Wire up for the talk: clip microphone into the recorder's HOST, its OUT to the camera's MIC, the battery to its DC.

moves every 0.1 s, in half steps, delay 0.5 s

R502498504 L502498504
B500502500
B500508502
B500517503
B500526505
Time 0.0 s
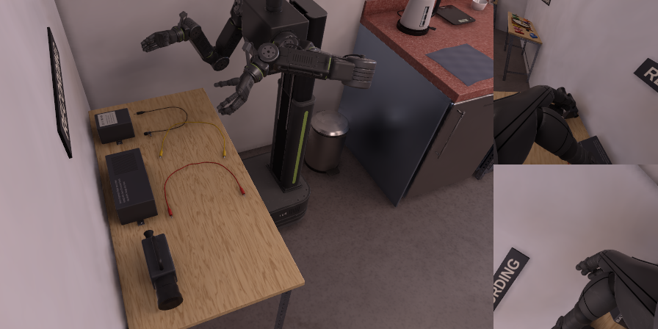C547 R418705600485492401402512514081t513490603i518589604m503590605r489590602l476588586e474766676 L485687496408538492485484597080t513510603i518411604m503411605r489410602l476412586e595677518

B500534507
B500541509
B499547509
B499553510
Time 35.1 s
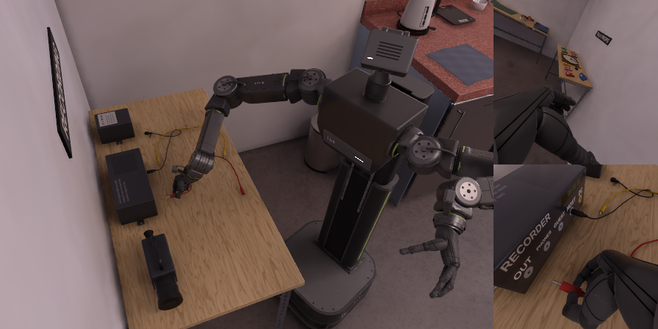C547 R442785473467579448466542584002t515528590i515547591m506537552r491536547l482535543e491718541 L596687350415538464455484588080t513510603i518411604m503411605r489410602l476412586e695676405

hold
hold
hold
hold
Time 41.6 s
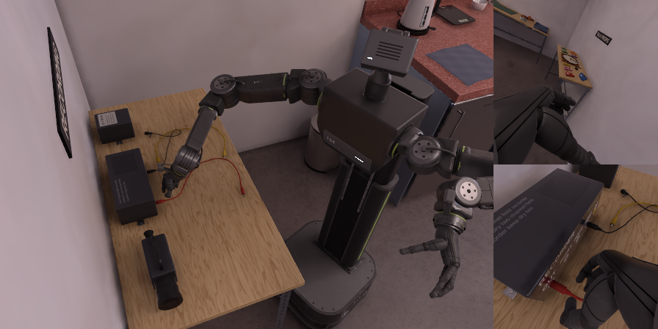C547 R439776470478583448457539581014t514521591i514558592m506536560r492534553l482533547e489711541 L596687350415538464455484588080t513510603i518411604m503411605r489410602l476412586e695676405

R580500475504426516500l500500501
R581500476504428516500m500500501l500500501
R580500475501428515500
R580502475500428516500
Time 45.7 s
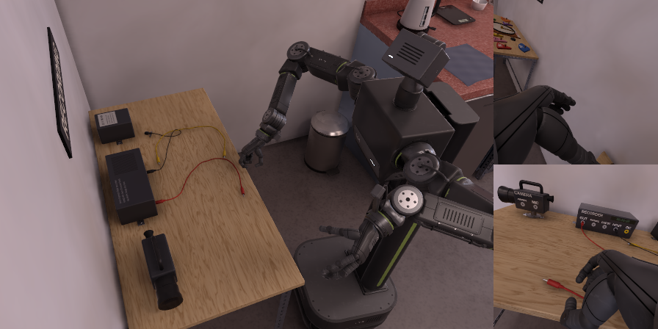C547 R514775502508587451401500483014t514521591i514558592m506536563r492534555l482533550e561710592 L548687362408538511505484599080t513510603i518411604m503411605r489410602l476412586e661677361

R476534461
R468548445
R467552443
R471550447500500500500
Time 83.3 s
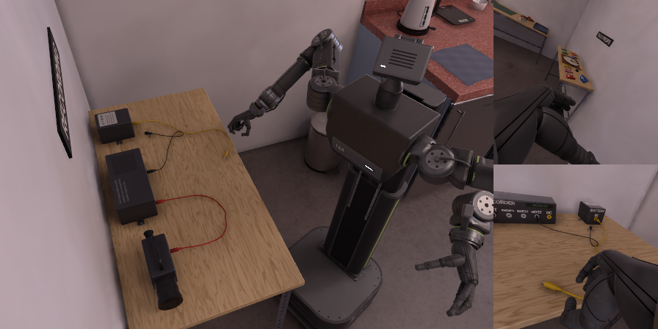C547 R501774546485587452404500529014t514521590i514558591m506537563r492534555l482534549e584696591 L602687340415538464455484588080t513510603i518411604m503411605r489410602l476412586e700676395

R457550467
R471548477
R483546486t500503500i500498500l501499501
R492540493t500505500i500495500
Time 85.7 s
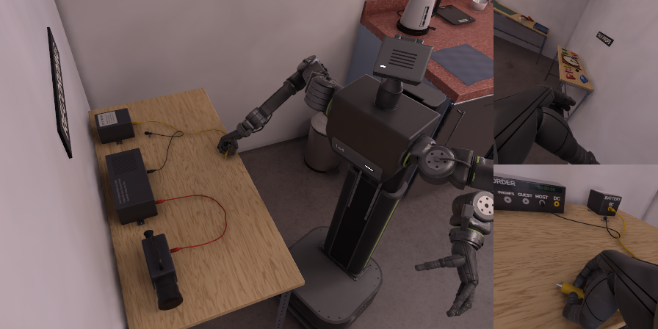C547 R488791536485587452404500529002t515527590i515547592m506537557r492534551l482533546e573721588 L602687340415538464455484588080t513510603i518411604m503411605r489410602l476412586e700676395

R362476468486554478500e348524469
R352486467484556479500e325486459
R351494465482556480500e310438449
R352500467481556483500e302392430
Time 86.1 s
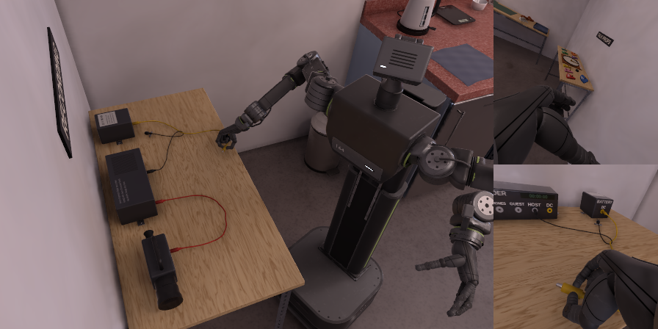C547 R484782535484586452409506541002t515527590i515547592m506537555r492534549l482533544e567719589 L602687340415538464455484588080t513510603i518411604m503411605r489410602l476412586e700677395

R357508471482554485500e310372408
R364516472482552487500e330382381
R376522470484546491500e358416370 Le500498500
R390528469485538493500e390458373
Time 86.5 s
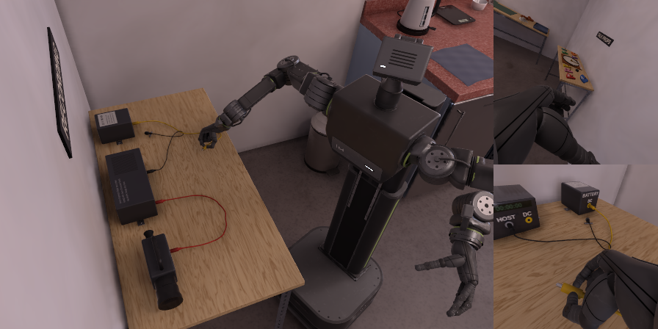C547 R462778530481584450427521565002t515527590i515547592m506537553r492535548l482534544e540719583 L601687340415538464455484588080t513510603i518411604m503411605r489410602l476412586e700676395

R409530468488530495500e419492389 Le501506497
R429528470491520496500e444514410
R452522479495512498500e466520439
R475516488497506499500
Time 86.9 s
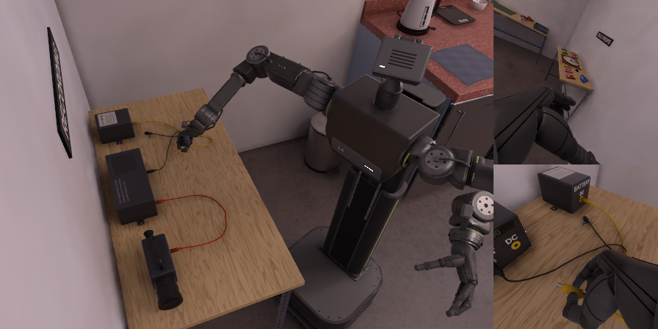C547 R436781525472581448454536581002t515527590i515547592m506537553r492535548l482534544e512700567 L601687340415538464455484588080t513510603i518411604m503411605r489410602l476412586e700676395

hold
hold
hold
hold
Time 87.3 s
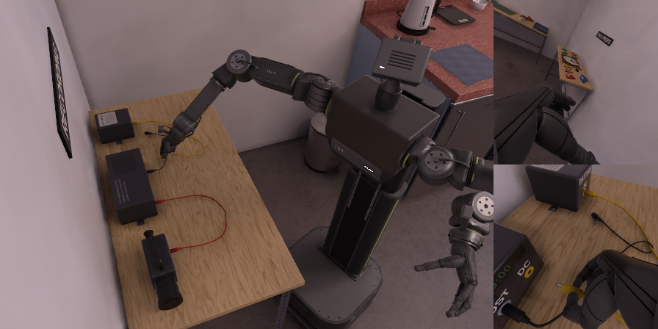C547 R423785520467579448466542584002t515527590i515547592m506537553r492535548l482534544e501699551 L601687340415538464455484588080t513510603i518411604m503411605r489410602l476412586e700677395

hold
hold
hold
hold
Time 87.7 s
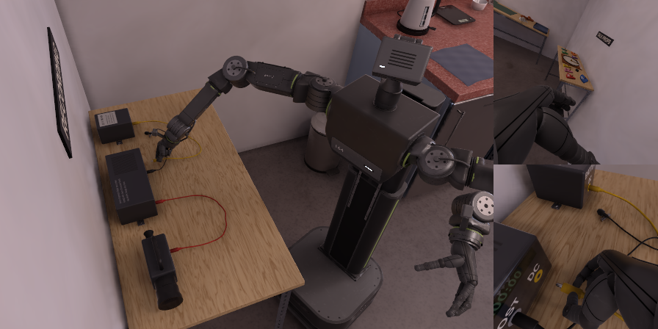C547 R421786519467579448468542585002t515527590i515547592m506537553r492535548l482534544e500701550 L601687340415538464455484588080t513510603i518411604m503411605r489410602l476412586e700677395

hold
R495496498503502496500
R486496496504502491500
R478494494505504488500
R476496490504502486500e486516462
R478496489
R484498491
R488498495
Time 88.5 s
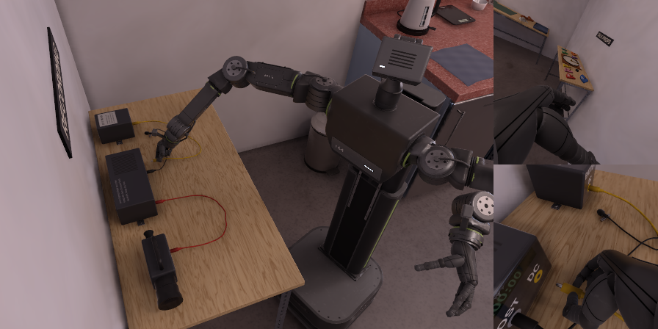C547 R420786519468580449469542585002t515527590i515547592m506537553r492535548l482534544e499701548 L601687340415538464455484588080t513510603i518411604m503411605r489410602l476412586e700677395

R491498496
R492498498e497512490
R492498498
R492498498
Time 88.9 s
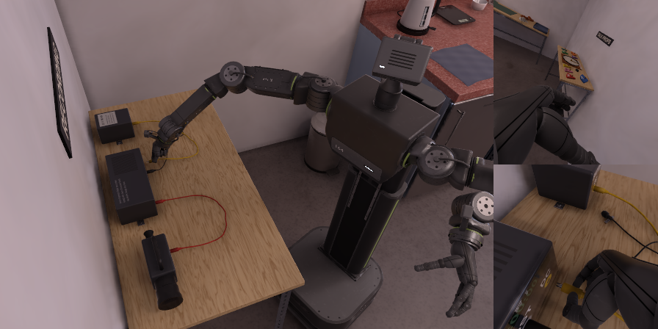C547 R417786518472582451472542586002t515527590i515547592m506537553r492535548l482534544e497703543 L601687340415538464455484588080t513510603i518411604m503411605r489410602l476412586e700677395

R495498498
hold
R499498498t501509497i502491494m500501499r499501499l500501499
hold
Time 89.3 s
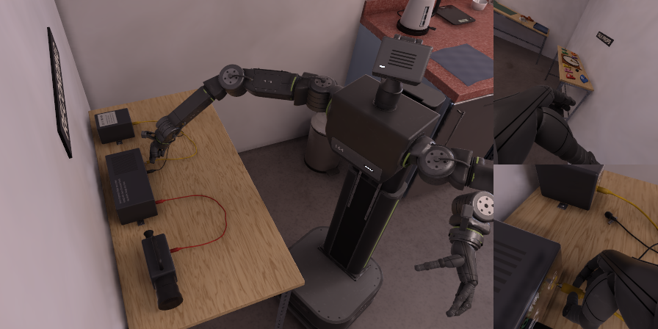C547 R415786517472582451472542586002t515527590i515547592m506537553r492535548l482534544e497704541 L601687340415538464455484588080t513510603i518411604m503411605r489410602l476412586e700677395

hold
hold
Rt502515492i503485489m500500501r500501501l500500501
R499498498t503523485i504479482
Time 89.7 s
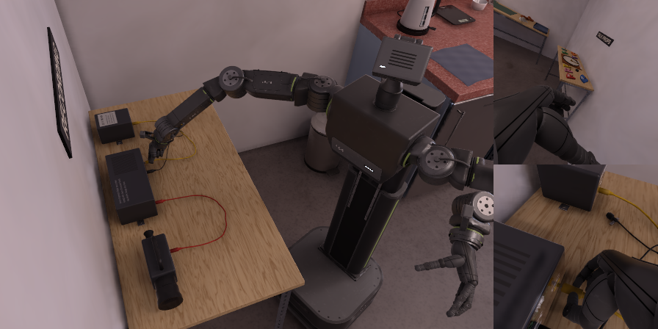C547 R414786517472582451472542586002t514527590i516547592m506538553r491535547l482534543e496705540 L601687340415538464455484588080t513510603i518411604m503411605r489410602l476412586e700677395

R496498497t504524484i505478480
R494498497t504525483i506477480r500500499l501500500
R492498493
R489496492m500500499l500500499
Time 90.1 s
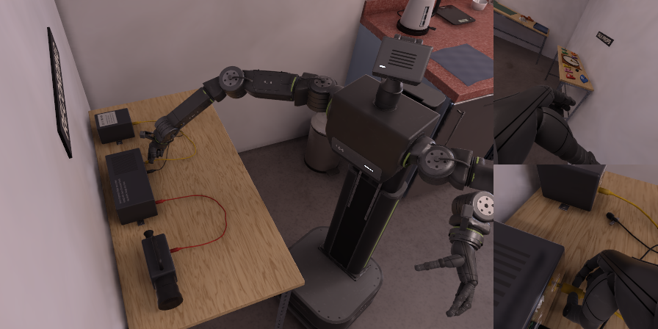C547 R414786517472582451472542586002t514528590i516547592m506538553r491536547l482535543e496705540 L601687340415538464455484588080t513510603i518411604m503411605r489410602l476412586e700677394

R488498491i506476479
R487496489
R486496487
R486496487
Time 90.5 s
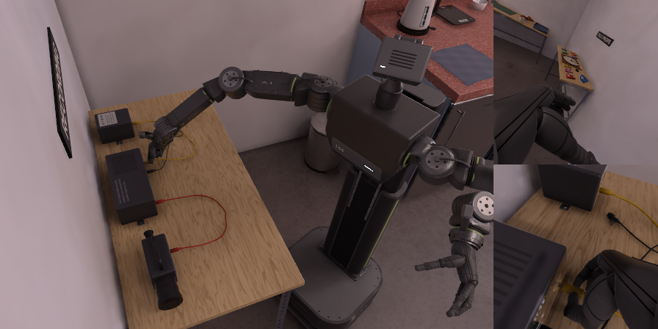C547 R413786517472582451472542586002t514529590i515547592m506538553r491536547l482535543e496705539 L602687340415538464455484588080t513510603i518411604m503411605r489410602l476412586e700677394

R487498489
hold
R493496492
Rt507523485
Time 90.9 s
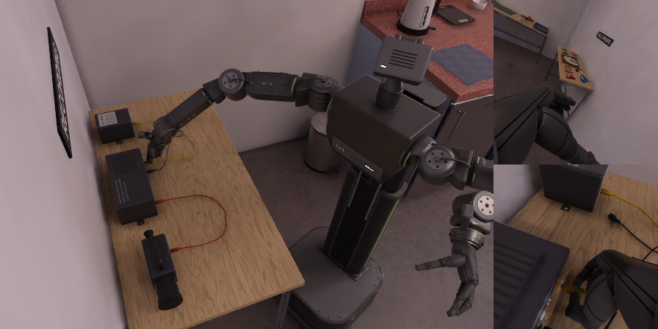C547 R412785516472583451472542586001t512530590i515548592m506538552r491536547l481535543e496706537 L602687341415538464455484588080t513510603i518411604m503411605r489410602l476412586e700677394

hold
hold
R497496495
R501498497
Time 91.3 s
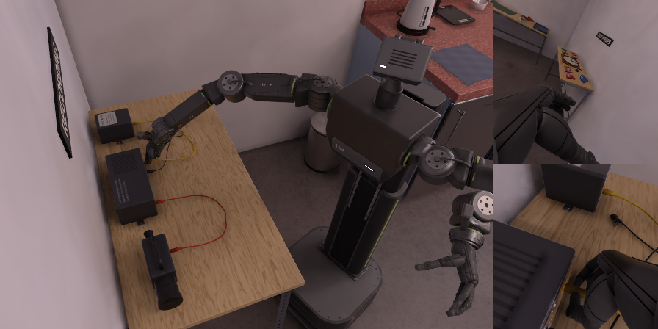C547 R412786516472583451473542586001t512530590i515548592m506538552r491536547l481535543e495707536 L602687341415538464455484588080t513510603i518411604m503411605r489410602l476412586e700677394

R504498500
R508498502
R508498502
R508498502
Rt506522486i506477479
Rt505518490i505480484
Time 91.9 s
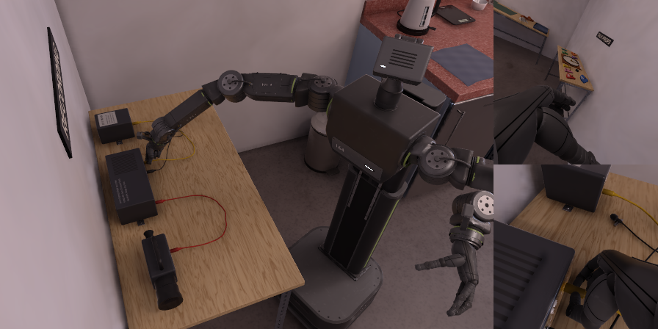C547 R412786516472582451472542586001t512530590i515548593m506538552r491536547l481535543e495706536 L602687340415538464455484588080t513510603i518411604m503411605r489410602l476412586e700677394

Rt505520487i506478481
Rt505523485i506477479
R503496501t502513494i503487491
R500496500t500501500i500500501
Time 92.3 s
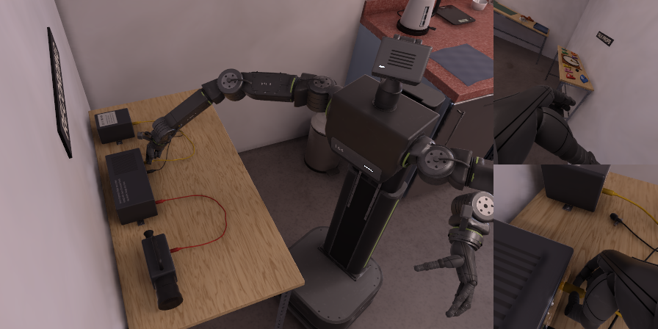C547 R412786516472582451472542586001t514529590i515548592m506538552r491536547l481535543e496706538 L601687340415538464455484588080t513510603i518411604m503411605r489410602l476412586e700677395

Rt500499500i500501500
Rt500499500i500502500
R502494504t501498499i500502499
R505484509t500498499i499502499
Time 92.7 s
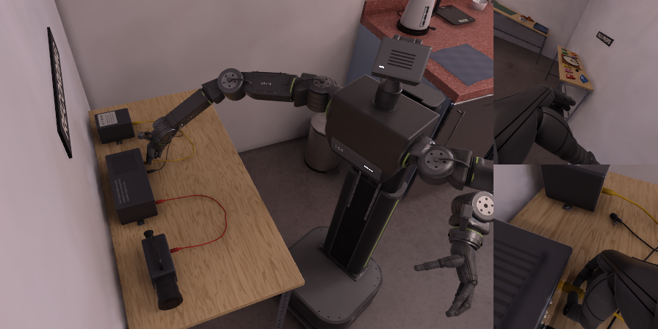C547 R412786516472582451472542586001t515529591i515547592m506538552r491536547l481535543e496706538 L601687340415538464455484588080t513510603i518411604m503411605r489410602l476412586e700677395

R513468516t500492500i499509499m500499504r500500502l501499503
R525454521t499494500m500498506r500499503
R543440524501496502500t500497500m500499507r500498506l501499505
R561430524505490504500i500502500m499500505
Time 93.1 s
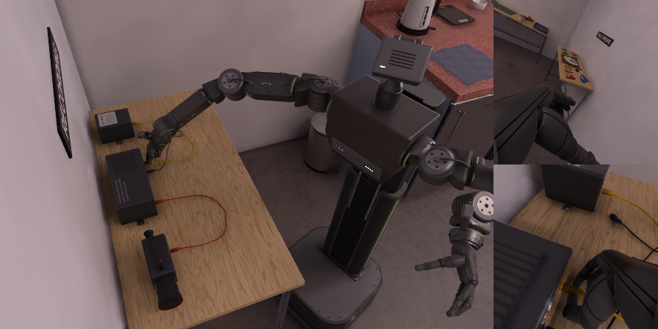C547 R412785516472582451472542586005t514526591i515550593m506538552r491536547l481535543e496706538 L601687340415538464455484588080t513510603i518411604m503411605r489410602l476412586e700677395

R581420527508478510500m499500504r500500503
R597412527510464518500r500500502l500500501
R607408528513456520500r500500502l500500501
R610410526520458516500l500500501
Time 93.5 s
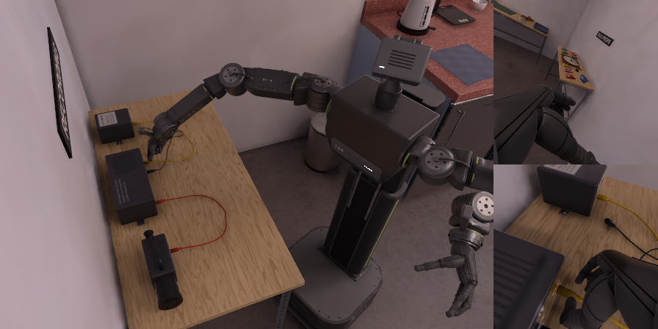C547 R415779519472582451472542586014t514520590i514558592m506536558r491535550l482534546e498702545 L601687340415538464455484588080t513510603i518411604m503411605r489410602l476412586e700677395

R601416522523466508500
R586430519523474504500r500500501l500500501
R562448514518484499500
R537470509
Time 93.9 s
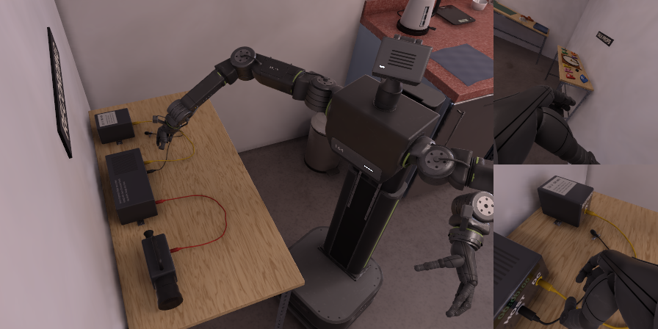C547 R429766523474583451456535583014t514521590i514558592m505536562r491534554l482533549e511699566 L601687340415538464455484588080t513510603i518411604m503411605r489410602l476412586e700677395

Rl501499500
R505496502502498499500
hold
hold
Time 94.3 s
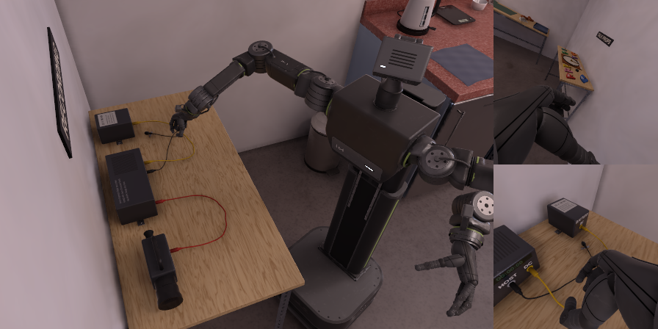C547 R443755526477587457441523578014t514521590i514558592m505536562r491534555l482533550e523701577 L602687340415538464455484588080t513510603i518411604m503411605r489410602l476412586e700677394

hold
hold
hold
hold
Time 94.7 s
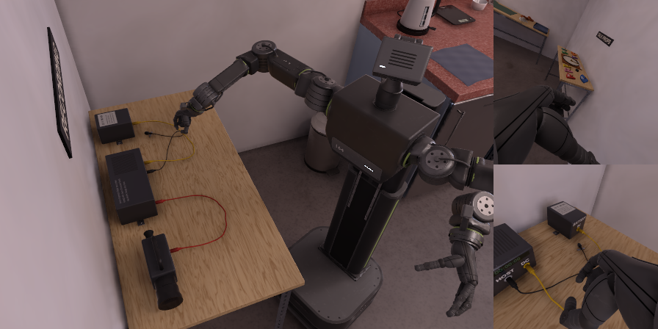C547 R445753527479589459440522577014t514521590i514558592m505536562r492534556l482532550e524702578 L601687340415538464455484588080t513510603i518411604m503411605r489410602l476412586e700677394

hold
hold
hold
hold
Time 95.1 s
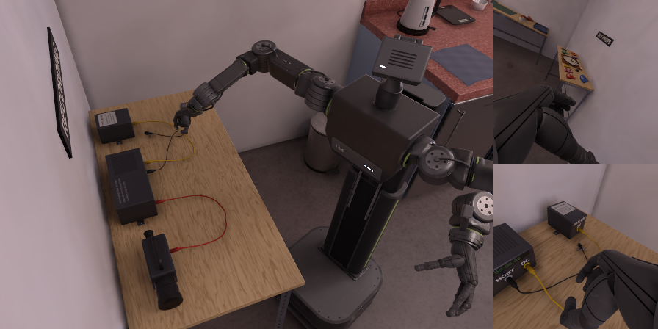C547 R445753527479589459440522577014t514521590i514558592m505536562r492534556l482532550e524702578 L601687340415538464455484588080t513510603i518411604m503411605r489410602l476412586e700677394

hold
hold
hold
hold
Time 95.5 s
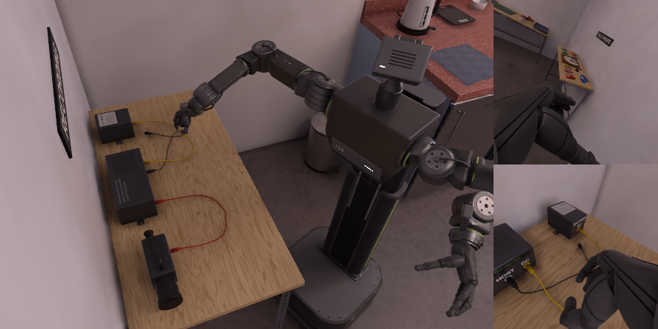C547 R445753527479589459440522577014t514521590i514558592m505536562r492534556l482532550e524702578 L601687340415538464455484588080t513510603i518411604m503411605r489410602l476412586e700677394

done
